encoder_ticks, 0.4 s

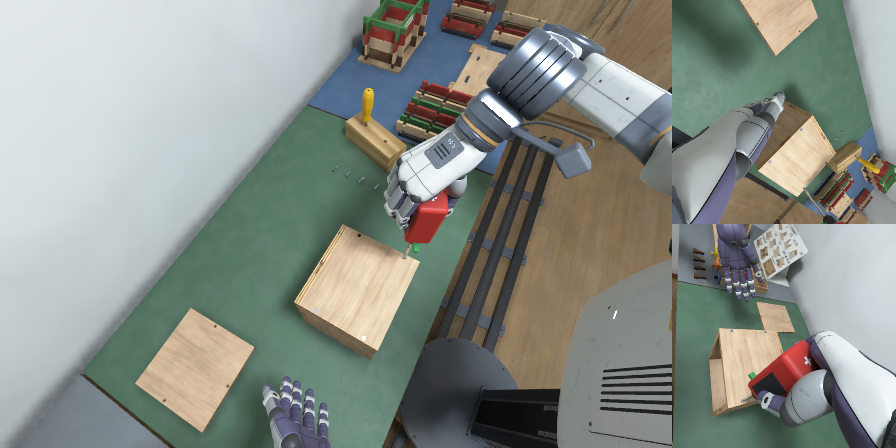R joints 71 50 -51 135 82 -81 31, 392 -90 347, -3 6 -100, 63 77 3, 32, tips 29 24 123, 18 74 125, 3 67 124, -12 65 122, -28 67 110. L joints 27 81 -34 133 93 -44 130, 430 170 289, 19 -97 -15, -36 -21 91, 29, tips 55 -104 75, 26 -141 100, 5 -153 102, -18 -144 98, -40 -123 85. Torso joints 797. Base. Camera 376 175 773, 26 -40 -88, -87 -49 -3
2854,2614,1473,3586,2977,1125,2400,32,29,24,123,18,74,125,3,67,124,-12,65,122,-28,67,110,2355,2967,1659,3563,3107,1548,3526,29,55,-104,75,26,-141,100,5,-153,102,-18,-144,98,-40,-123,85,797,0,0,2048

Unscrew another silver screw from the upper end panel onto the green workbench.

2846,2614,1466,3583,2976,1125,2389,18,21,62,108,19,48,118,4,59,122,-12,65,122,-28,67,109,2359,2961,1660,3560,3106,1541,3528,28,55,-104,75,26,-144,96,5,-153,102,-18,-145,98,-40,-123,85,796,0,0,2048
